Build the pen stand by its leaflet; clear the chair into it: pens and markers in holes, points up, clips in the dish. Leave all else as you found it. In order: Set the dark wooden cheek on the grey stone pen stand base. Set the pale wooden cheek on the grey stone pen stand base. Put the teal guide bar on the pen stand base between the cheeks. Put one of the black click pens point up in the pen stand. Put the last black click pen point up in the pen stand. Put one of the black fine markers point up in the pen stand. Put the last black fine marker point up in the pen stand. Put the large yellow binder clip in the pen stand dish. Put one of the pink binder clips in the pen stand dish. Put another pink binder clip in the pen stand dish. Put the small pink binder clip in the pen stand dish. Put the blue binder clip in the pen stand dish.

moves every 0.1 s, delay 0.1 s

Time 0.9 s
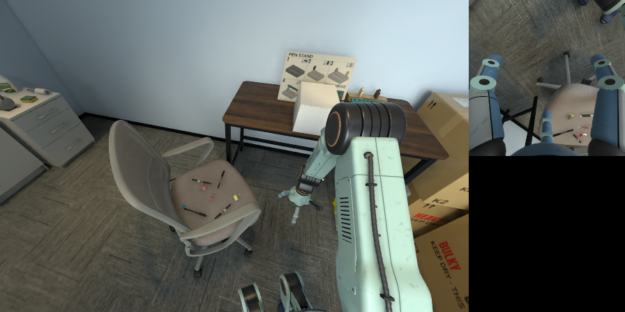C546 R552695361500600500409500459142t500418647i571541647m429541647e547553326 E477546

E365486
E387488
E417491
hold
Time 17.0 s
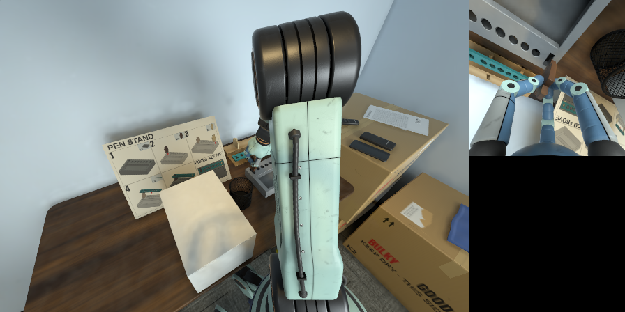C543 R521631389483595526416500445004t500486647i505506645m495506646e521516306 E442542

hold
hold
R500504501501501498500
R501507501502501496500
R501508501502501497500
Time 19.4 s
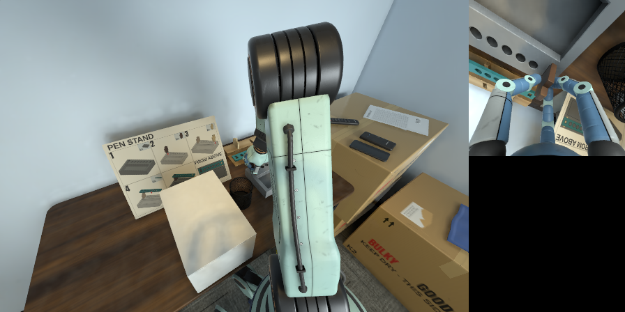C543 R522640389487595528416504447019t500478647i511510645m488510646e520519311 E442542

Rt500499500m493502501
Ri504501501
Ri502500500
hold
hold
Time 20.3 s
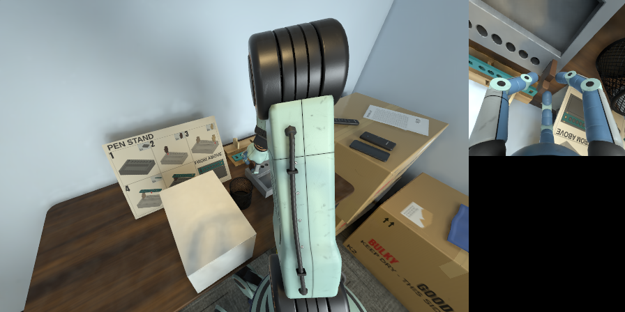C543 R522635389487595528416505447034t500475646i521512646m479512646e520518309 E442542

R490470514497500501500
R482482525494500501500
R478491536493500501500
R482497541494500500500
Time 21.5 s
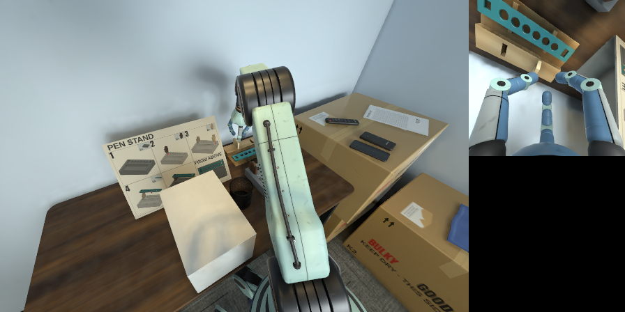C543 R506623429491599513414499449034t500475646i521512646m479512646e518537336 E442542

R493497522501501500500
R493505520
R495512515
R498516509501500500500
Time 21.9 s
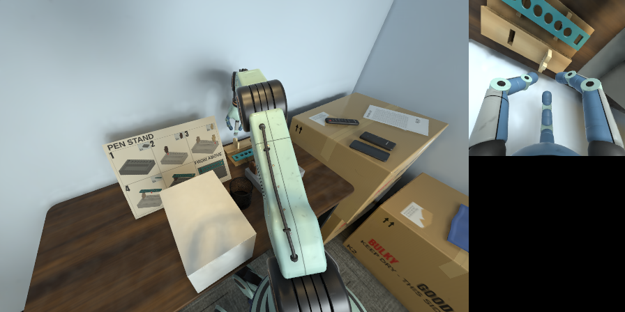C543 R502624438491599514414499450034t500475646i521512646m479512646e517546343 E442542

R499515504
R500510500
R500505500
hold
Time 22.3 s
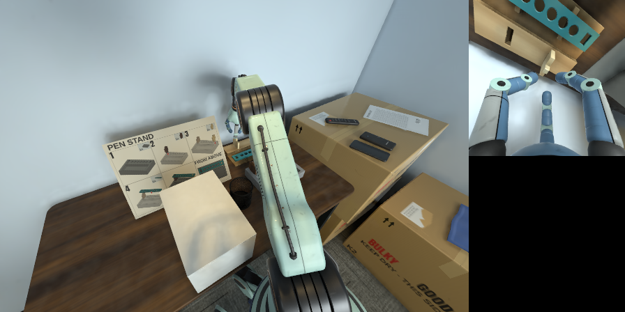C543 R502629440491599515414500449034t500475646i521512646m479512646e517549346 E442542

hold
hold
R500511500
R500522500
R500525500
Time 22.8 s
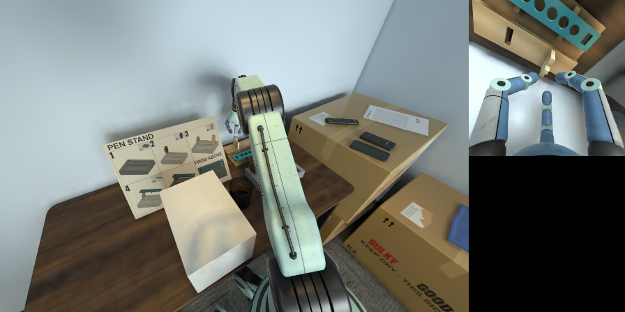C543 R502631440491598515414500450034t500475646i521512646m479512646e516550346 E442542

R500523500
R500519500
R500515500
R500510500
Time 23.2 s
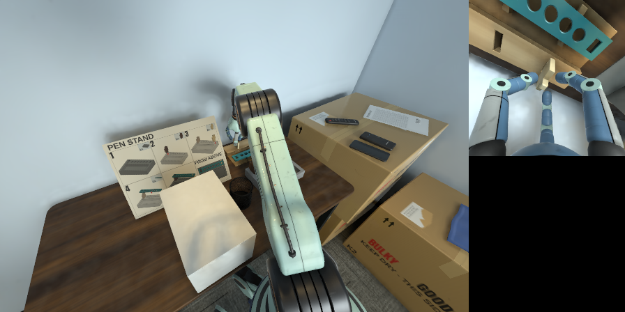C543 R502642440491599515414500450034t500475646i521512646m479512646e516553348 E442542

R500506500
R500503500
hold
hold
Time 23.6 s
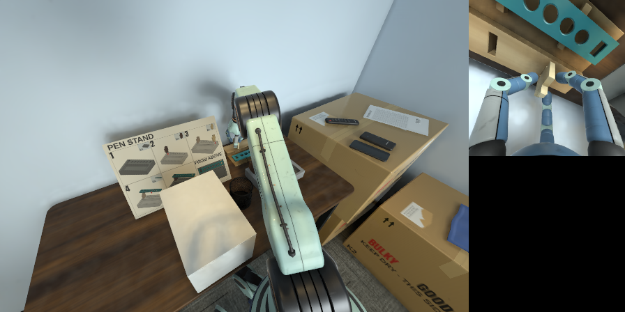C543 R502644440491598515414500450034t500475646i521512646m479512646e516554349 E442542

hold
Rt500504500i496498500m504498500
hold
Rt500504500i496498500m504498500
Rt500504500i496497500m504497500
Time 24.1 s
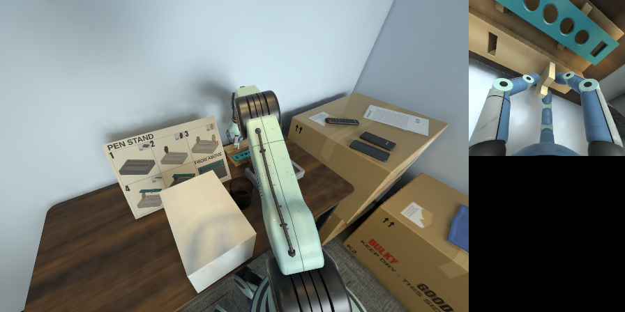C543 R502644440491598515414500450027t500478646i519511647m482511647e516554349 E442542

Rt500504500i496497500m504497500
Rt500504500i496497500m504497500
Rt500504500i496498500m504498500
Rt500504500i495498500m504498500
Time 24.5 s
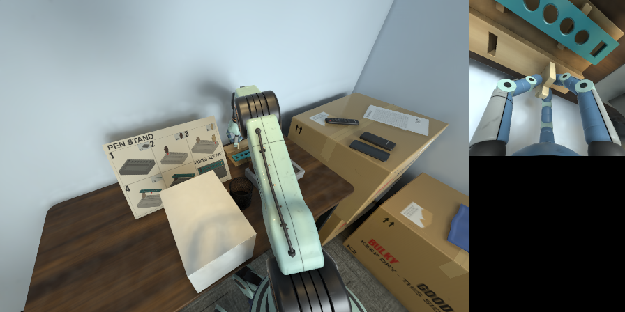C543 R502644440491598515414500450017t500483646i514508647m486508647e516554349 E442542

Rt500499500i495498500m505497500
Rt500499500i500499500m505497500
Rm505496500
Rt500502499i498498499m502499499
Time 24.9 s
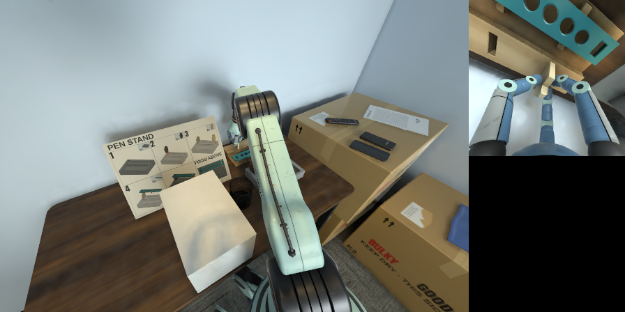C543 R502644440491598515414500450012t500482647i511507647m490506647e516554349 E442542

Rt500510495i488493493m510494493
Rt500518491i479488486m519488486
Rt500522488i476485482m523485481
Ri480486485m520485483
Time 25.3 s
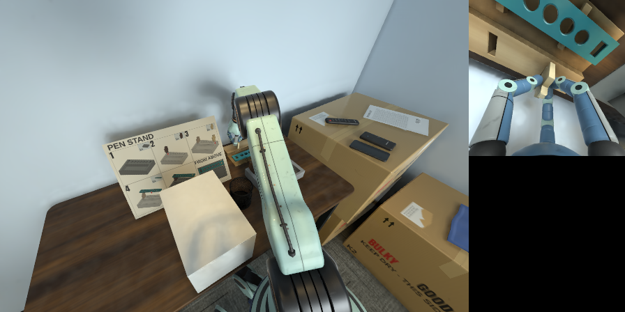C543 R502644440491598515414500450004t500484646i506505644m495505645e516554349 E442542

R500499500i481486485
R500496500i479486483m521486482
R500493500
R500490500
R500486500
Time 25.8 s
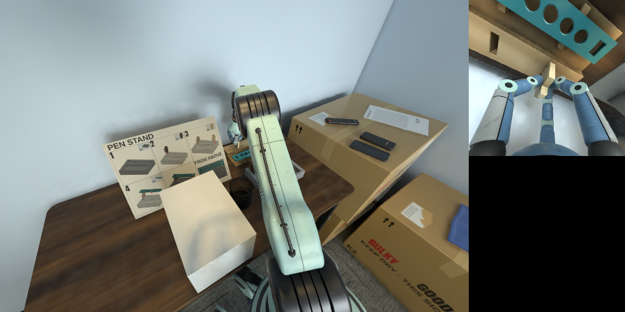C543 R502642440491598515414500450004t500485646i506505644m495505645e516553348 E442542

R500482500
R501477500
R503470499
R515473495499500500500
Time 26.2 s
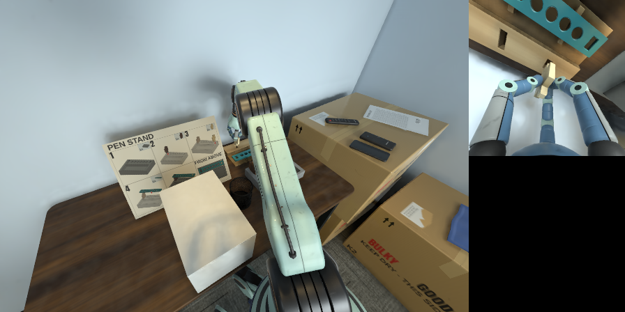C543 R502635440491598515414500450004t500485646i506505644m495505645e516551347 E442542

R534486488497499500500
R549497482497499500500
R555502478498499500500
R557502475498499500500
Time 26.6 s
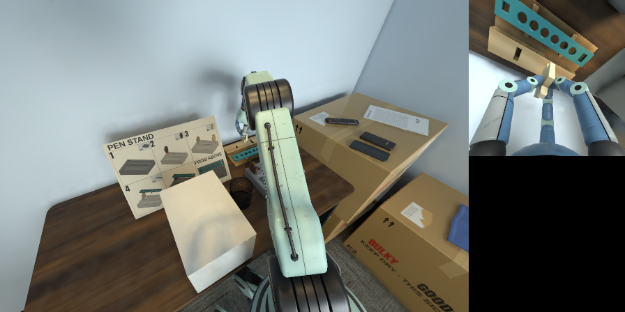C543 R515628435491599512414499449004t500485646i506505644m495505645e522544343 E442542

R558502474499498500500
R554499475
R552495475501499500500
R548493476
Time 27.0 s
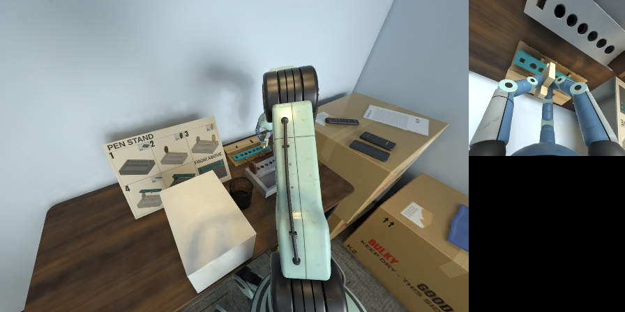C543 R539628425490599511415498447004t500485646i506505644m495505645e531536338 E442542

R542496478501500499500
R533502482501500499500
R523509487501500499500
R513513492
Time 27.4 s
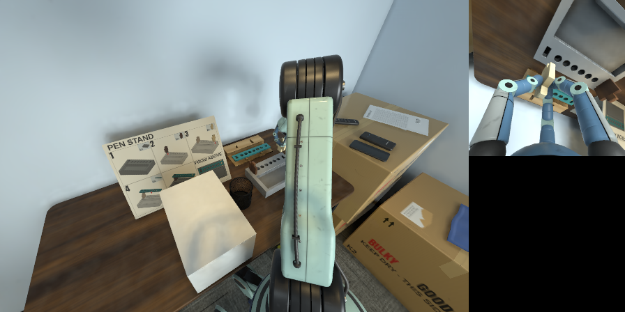C543 R558627416490599514416499446004t500485646i506505644m495505645e537531332 E442542

R506512497
R502507499
hold
hold
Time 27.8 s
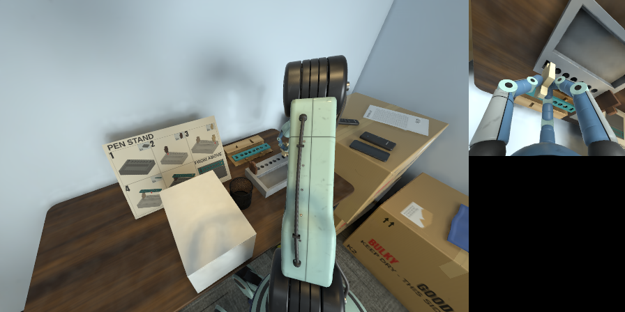C543 R562632414490599514416499446004t500485646i506505644m495505645e539531332 E442542

R500505500501500499500
R501509501
R500510501501501499500
R500509501
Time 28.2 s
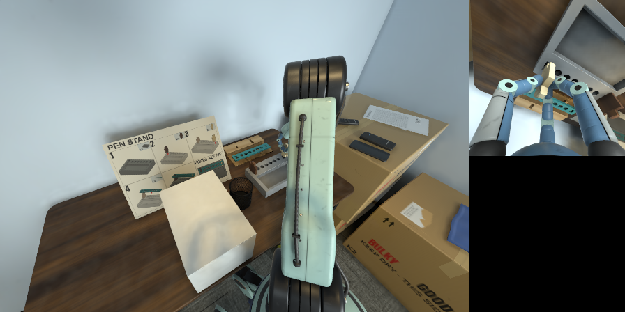C543 R562633414491598515416501446004t500485646i506505644m495505645e539532333 E442542

R500509500
R500510500
R500513499t500520489
R501513500
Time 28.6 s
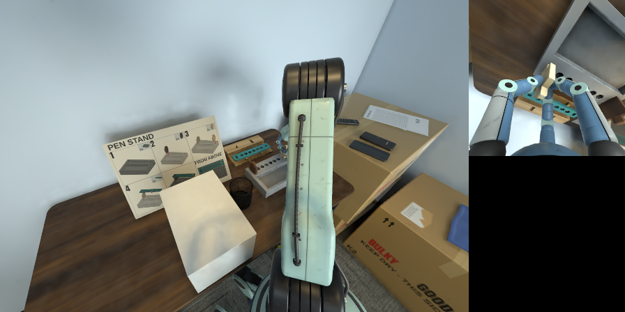C543 R562637414492598516415502447004t500485646i505505644m495505645e539533334 E442542

R500506500
R500503499
hold
hold
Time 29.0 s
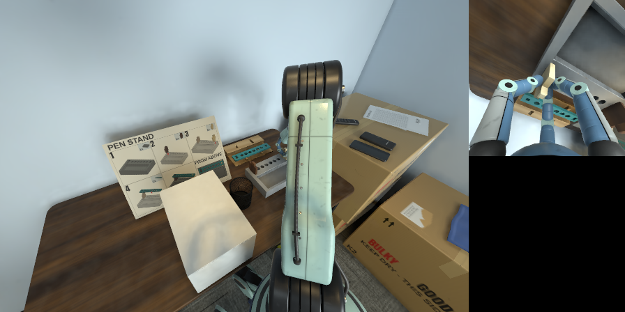C543 R562640414492598516415502447004t500485646i505505644m495505645e539534335 E442542

Rt500515492i484489488m516489487
Rt500505498i494496497m506496497
Rt500499500i501500500m499500500
Rt500497500i503501500m498501500
Rt500496500i504502500m497502500
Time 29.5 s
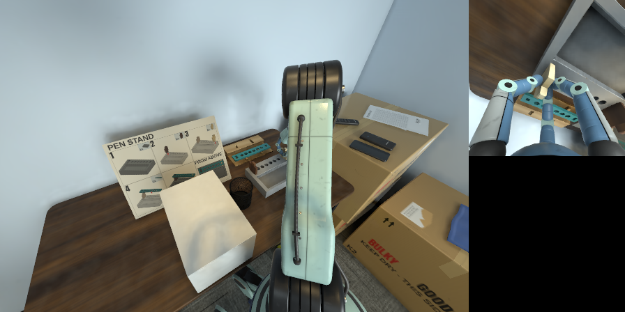C543 R562640414492598516415502447006t500483646i506506645m493506645e539534335 E442542

Rt500483500i517509501m483509501
Rt500472500i528515502m473515501
Rt500481500i524512502m476512501
Rt500492500
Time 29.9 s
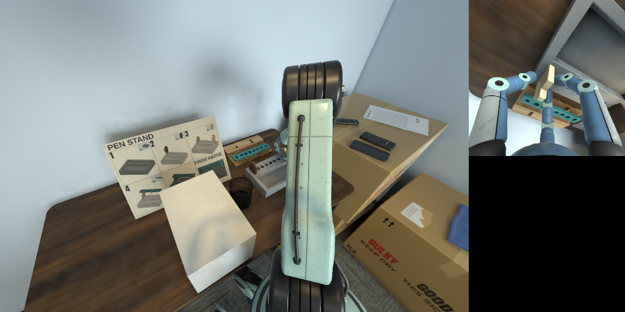C543 R562641414492598516415502447038t500467647i520513646m480513646e539534335 E442542

hold
Rt500501500
hold
R500498500i501500500
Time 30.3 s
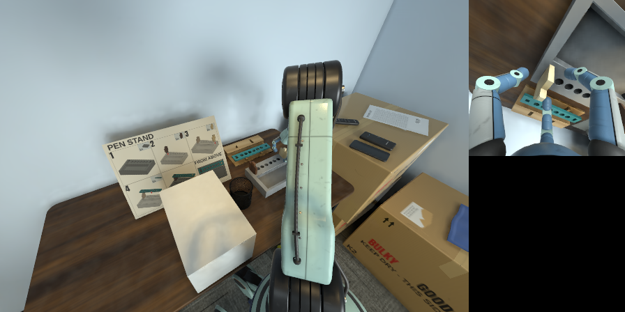C543 R562641414492598516415502447065t500459647i534520647m465520647e539534335 E442542

R500489500
R500478501
R497468501500503500500
R494463502499508501500
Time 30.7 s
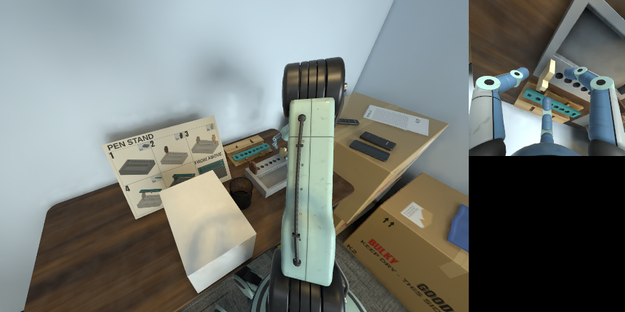C543 R562634414492598516415501448066t500459646i535520647m465520647e539532334 E442542

R486467505497517502500
R480477507496526502500
R475485510495531502500
R473494512495531502500
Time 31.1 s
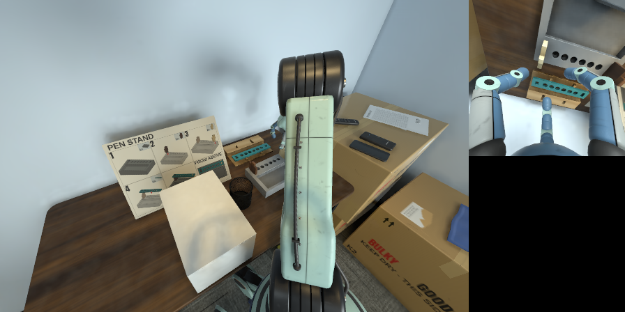C543 R555621416494599514403498475066t500459646i535520647m465520647e535529330 E442542

R471503515495532502500
R470510517495531501500
R470514517494532501500
R471516515495532501500
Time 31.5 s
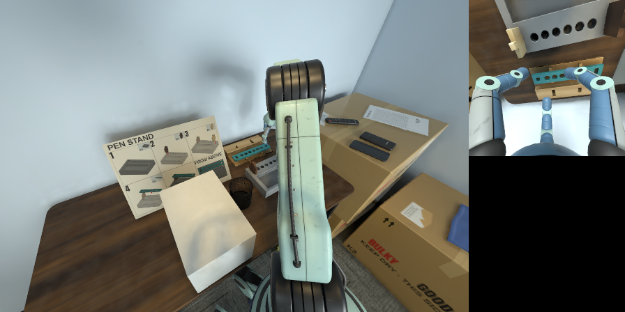C543 R542623422498600508402496522066t500459646i535520647m465520647e531534335 E442542

R472512514496532500500
R473507513497532500500
R476503512498530500500
R479502510498527500500
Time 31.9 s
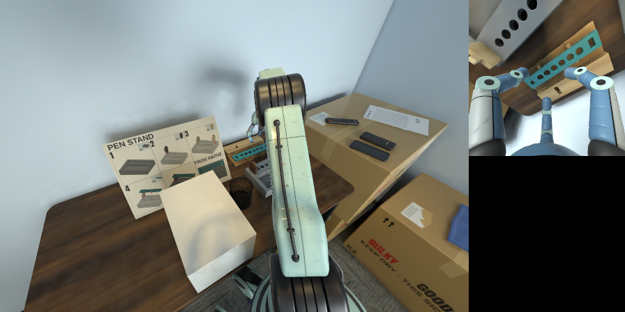C543 R530628428500600502424499565066t500459646i535520647m465520647e526542342 E442542

R482507508499522500500
R486514506500518500500
R491519504500511501500
R496518502500505501500
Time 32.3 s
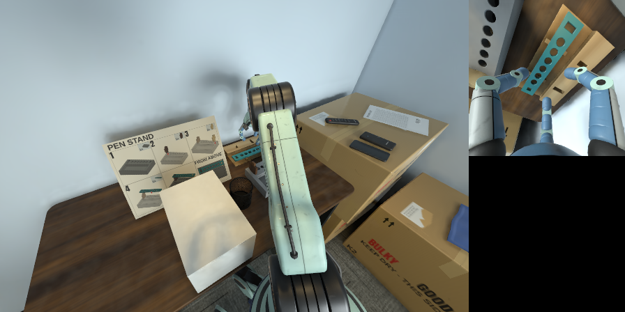C543 R523632431501600500447500585066t500459646i535520647m465520647e523548346 E442542

R499514500500502500500
R499508499
R500503500
R500501500
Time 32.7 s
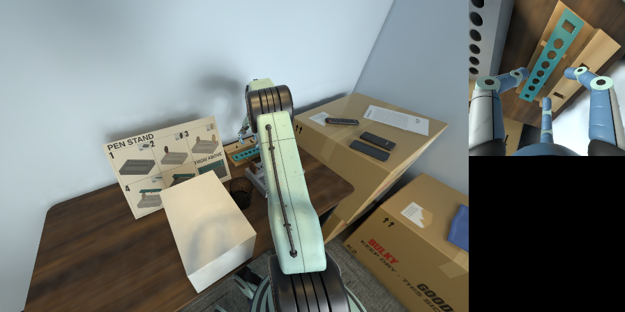C543 R523637431500600500450500586066t500459646i535520647m465520647e523550348 E442542

hold
hold
R500511501
R501522501
R501525501
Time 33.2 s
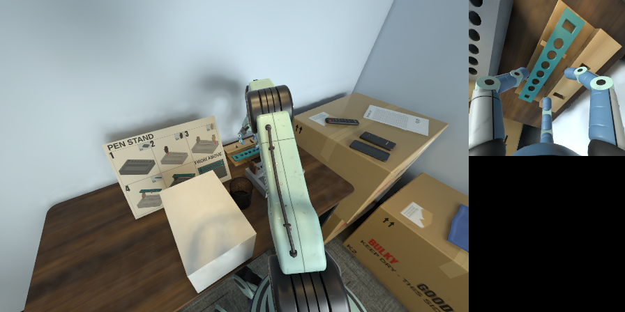C543 R523639432500600500450500586066t500459646i535520647m465520647e523551348 E442542

R500521500
R500516500
R500513500
R500509500
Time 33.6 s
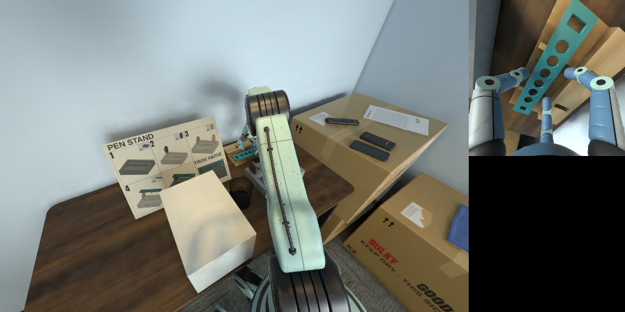C543 R523648432500600500449500586066t500459646i535520647m465520647e522554351 E442542

R500505500
hold
hold
R500500500
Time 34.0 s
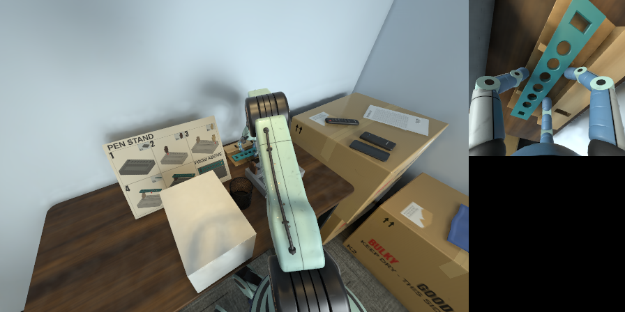C543 R523651432500600500450500586066t500459646i535520647m465520647e522555351 E442542

hold
Rt500505500i495498500m504497500
hold
Rt500505500i495497500m504497500
Rt500505500i495497500m505498500
Rt500500501i496497500m505498500
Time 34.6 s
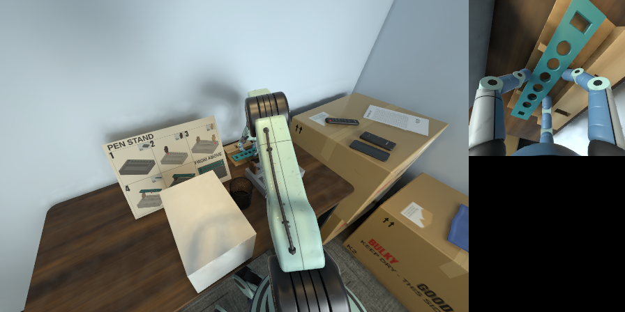C543 R523651432500600500449500586056t500463647i530518647m468518647e522555351 E442542

Rt500499500i500499500m505497500
Rm505497500
Rm505496500
Rm505496500
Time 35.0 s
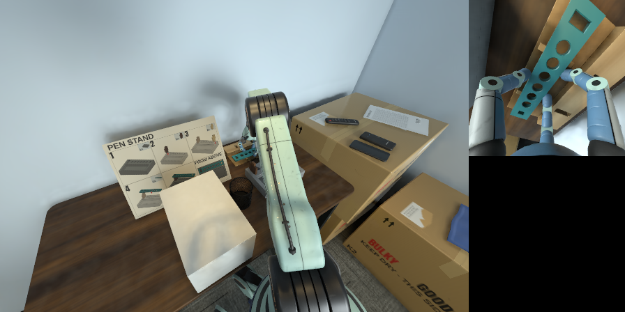C543 R523651432500600500449500586053t500462647i530517647m473516647e522555351 E442542

Ri499500499m501498499
Rt500507499i492496498m506495497
Rt500512497i486492495m512492494
R500499500t500516496i483490494m516490493
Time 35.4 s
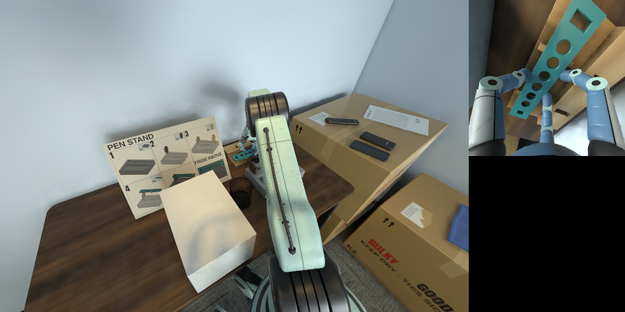C543 R523651432500600500449500586048t500463647i526516646m476515646e522555351 E442542

R500491500t500515495i489492495
R501481499t500517495i494492498m509489496
R504472496i499492499m503488498
R508467490499500500500t500516495i499491498m502487497
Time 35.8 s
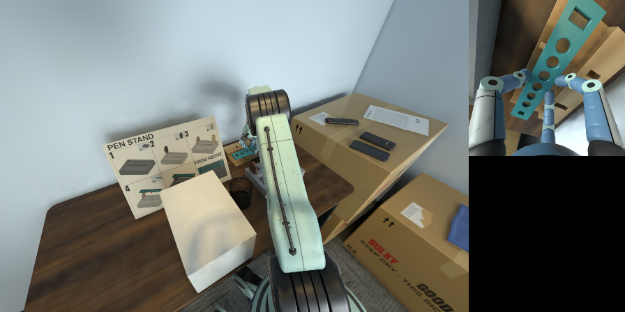C543 R523645431500600500450500586037t500464647i517514644m485514644e523553350 E442542

R515466478499499499500
R522467468499499498500i499490498m502486497
R524469464499498498500
R523473465498498499500i500490499m501486497
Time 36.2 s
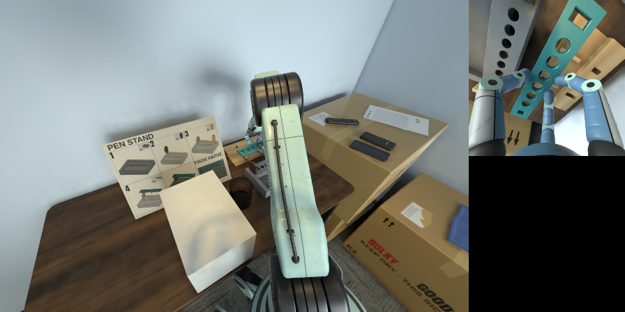C543 R531631421502600500449501586037t500463647i518513644m485513645e524541341 E442542

R522482467497499499500
R520491469497499499500i501490498m500486496
R514503477
R509512485498500500500i502490498m499487497
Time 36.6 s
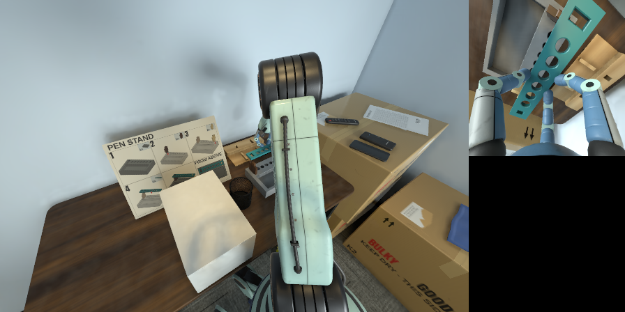C543 R540625407503600498447503585037t500462647i518512644m484512644e526530330 E442542

R504513492i493494496m509492495
R501509497
R500505499499500499500
hold
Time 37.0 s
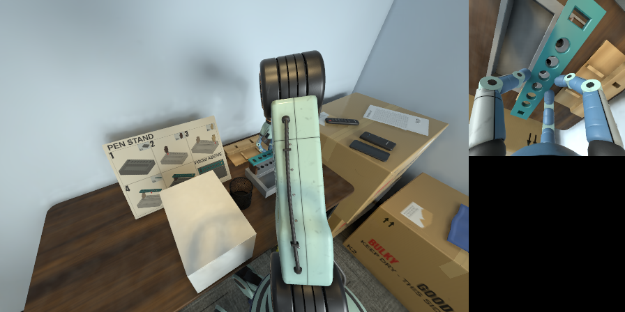C543 R541630404503600496447505585036t500463647i517513643m486514644e527529330 E442542

Rt500516496i494492497m506489496
hold
hold
R500502502501500500500
R500504503501501500500
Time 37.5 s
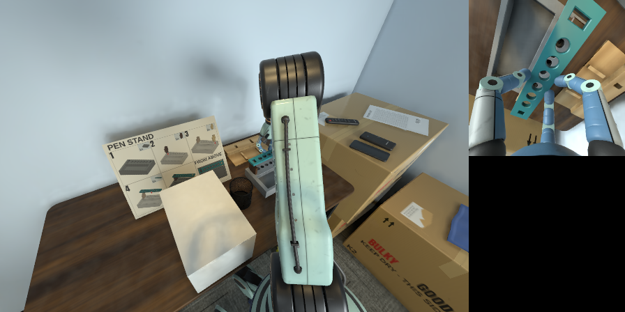C543 R541630405503600496447505585036t500463647i516513644m486513644e527530330 E442542

R499505503
R499505502501501500500m506488495
R500506501i495491497
R501506500
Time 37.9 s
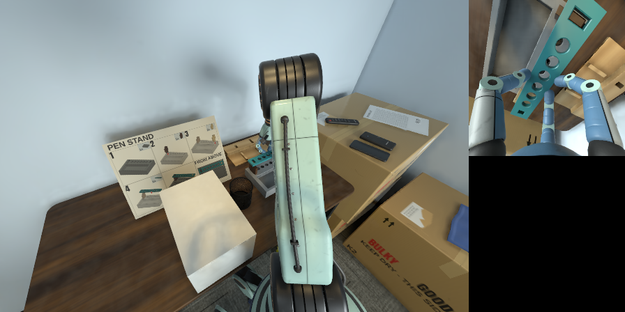C543 R541632406503600497448504585036t500463647i516513644m486513644e527530331 E442542

R500507500
R500507500
R500505500
R500503500
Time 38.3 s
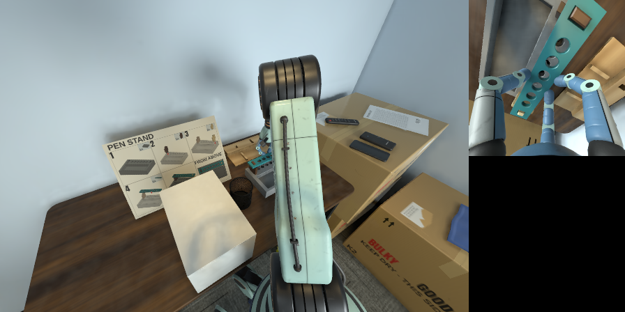C543 R541635406503600497448504585036t500462647i516513644m486513644e527531332 E442542

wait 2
Ri495494497m506490496
Rt500508499i503498501m498494500
Rt500489504i518507506m479509508
Rt500471503i534516508m464517508
Rt500460499i542521504m450525502
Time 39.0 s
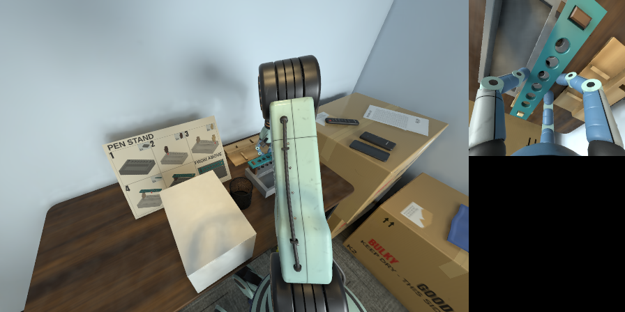C543 R541635406503600497448504585052t500457649i525516648m476516649e527531332 E442542

Ri539522497m463520497
Rt500484497m476513494
Rt500493498i513508496
Ri505503498
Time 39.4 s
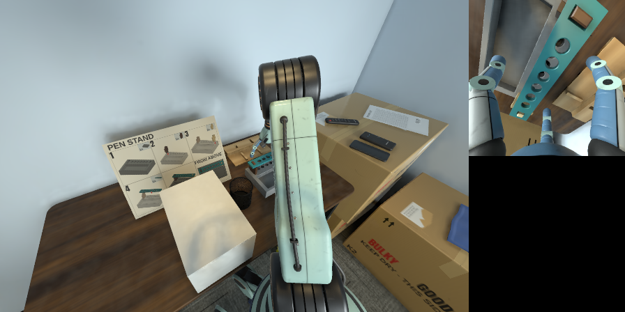C543 R541636406503600497448504585142t500420647i568539648m432540648e527531332 E442542

Rt500497499
hold
R500498500t500506500i495497500m505497500
R500489499t500514500i490494500m510494500
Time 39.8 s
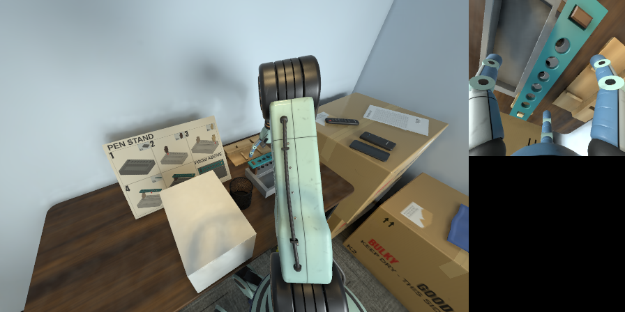C543 R541635406503600497448504585142t500417646i570541647m430541647e527531332 E442542

R498478497499498500500i490494500m510494500
R490470492499493500500t500510500i491495500m509494500
R480466487498488500500t500506500i491495500m509494500
R467467480497482500500t500505500i491494500m510494500
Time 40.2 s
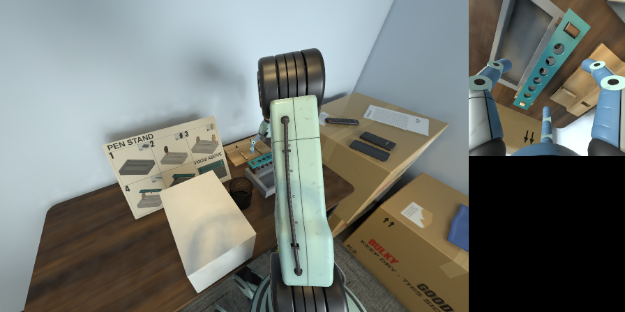C543 R538625403503600497442505582119t500432647i558534647m442533647e526528328 E442542

R457471475497475500500t500505500i491494500m510495500
R452475471496472500500t500506500i491494500m510495500
R451477469496470500500t500507500i490495500m510494500
R452481467496470500500t500508500i490495500m510494500
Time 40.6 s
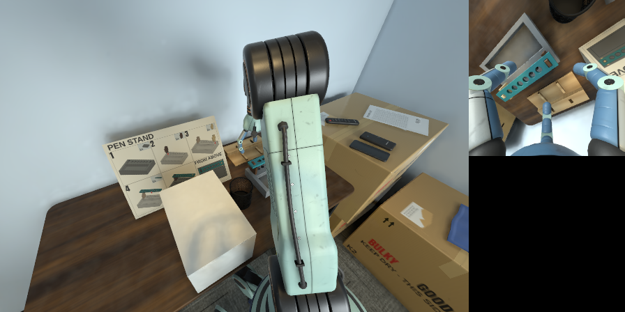C543 R520613392506600494417508555096t500440647i547527647m454527647e519521316 E442542

R452482465496469500500t500509500i490495496m510494495
R451483462496468501500t500509500i490494492m510494491
R453485462497469502500t500508500i489493488m511494487
R455486461498469502500t500511495i490494489m510494490
